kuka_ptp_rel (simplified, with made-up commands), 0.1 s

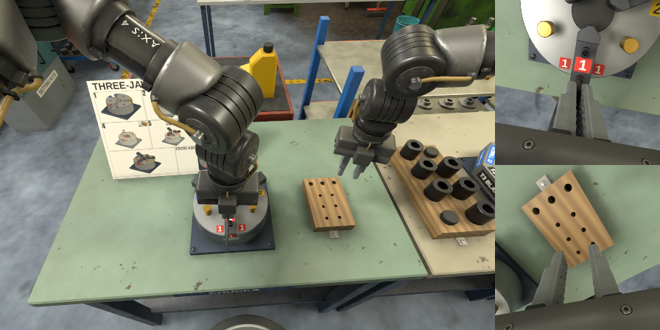R joints 107 35 -114 115 -72 7 4, 480 -251 172, 0 0 -100, -29 -96 0, 26. L joints 114 -2 -115 122 -59 9 31, 370 39 173, 0 6 -100, 0 -100 -6, 5. Torso joints 837. Base. Camera 125 -1 647, 62 0 -78, -1 -100 0

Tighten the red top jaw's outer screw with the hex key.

R: PTP_REL {A1 0.02, A2 0.07, A3 0.00, A4 0.07, A5 0.01, A6 -0.02, A7 0.00}
L: PTP_REL {A1 -0.31, A2 0.62, A3 0.08, A4 0.54, A5 0.44, A6 -0.50, A7 -2.88}
L: GRIP(0.0)
